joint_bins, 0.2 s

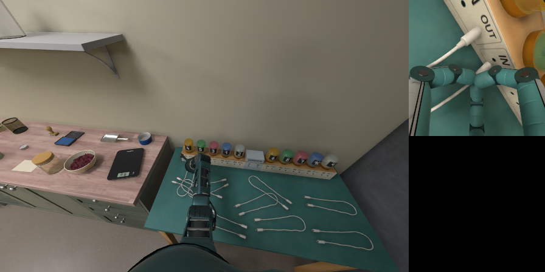R joints 24 29 67 32 -77 53, 631 -198 40, 53 -33 -78, -12 -94 31, 0, tips 0 -10 137, 4 2 133, -9 5 137. Torso joints 720. Base. Head -23 43. Camera 107 -32 801, 68 -28 -68, -39 -92 0

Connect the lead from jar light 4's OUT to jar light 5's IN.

128 132 121 129 131 126 7 128 128 128 128 128 128 128 128 128 128 128 128 128 128 128
